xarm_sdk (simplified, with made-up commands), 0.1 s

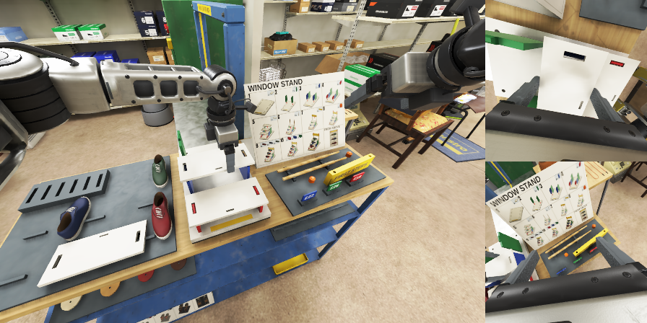R 467 -279 1181, 68 1 -73, 1 -100 0, 110. L 501 53 998, 0 0 -100, -94 -34 0, 95. Base. Camera 122 1 1340, 72 0 -69, 1 -100 0
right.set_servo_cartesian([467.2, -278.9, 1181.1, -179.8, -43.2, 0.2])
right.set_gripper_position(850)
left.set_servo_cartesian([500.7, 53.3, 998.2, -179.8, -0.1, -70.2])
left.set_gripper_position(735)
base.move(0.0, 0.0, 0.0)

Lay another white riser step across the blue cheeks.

right.set_servo_cartesian([467.1, -279.1, 1181.1, -179.8, -43.2, 0.2])
left.set_servo_cartesian([501.7, 53.2, 997.2, -179.8, 0.0, -70.2])
left.set_gripper_position(658)
